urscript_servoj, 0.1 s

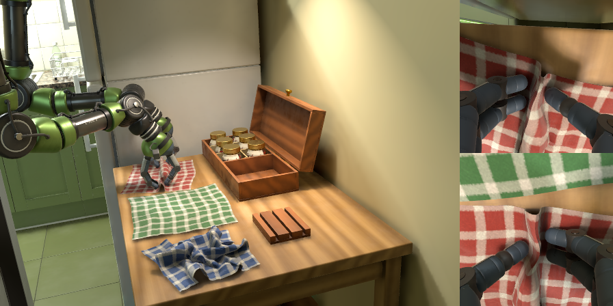R joints -44 -5 96 -28 -63 -131, 400 23 14, -2 0 -100, -100 -3 2, 17, tips 0 -17 142, 12 17 144, -12 17 144. L joints -6 -18 108 -8 -51 -167, 408 200 15, -2 0 -100, 100 7 -2, 17, tips 0 17 143, 12 -17 144, -12 -17 144. Torso joints 705. Base. Camera 423 -1239 522, 14 93 -33, 98 -17 -7
servoj([-0.7619, -0.0843, 1.6729, -0.4918, -1.0973, -2.2893]) # right
rq_move(221) # right
set_thumb([0.000, -0.017, 0.142]) # right
set_index([0.012, 0.017, 0.144]) # right
set_middle([-0.012, 0.017, 0.144]) # right
servoj([-0.1011, -0.3129, 1.8784, -0.1446, -0.8984, -2.9174]) # left
rq_move(220) # left
set_thumb([0.000, 0.017, 0.143]) # left
set_index([0.012, -0.017, 0.144]) # left
set_middle([-0.012, -0.017, 0.144]) # left
set_torso([0.705])
set_base([0.000, 0.000, 0.0000])

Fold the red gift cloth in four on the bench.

servoj([-0.7612, -0.0832, 1.6689, -0.4913, -1.0962, -2.2894]) # right
rq_move(188) # right
set_thumb([0.000, -0.025, 0.146]) # right
set_index([0.012, 0.025, 0.147]) # right
set_middle([-0.012, 0.025, 0.147]) # right
servoj([-0.0992, -0.3055, 1.8706, -0.1420, -0.9114, -2.9222]) # left
rq_move(188) # left
set_thumb([0.000, 0.025, 0.146]) # left
set_index([0.012, -0.025, 0.147]) # left
set_middle([-0.012, -0.025, 0.147]) # left
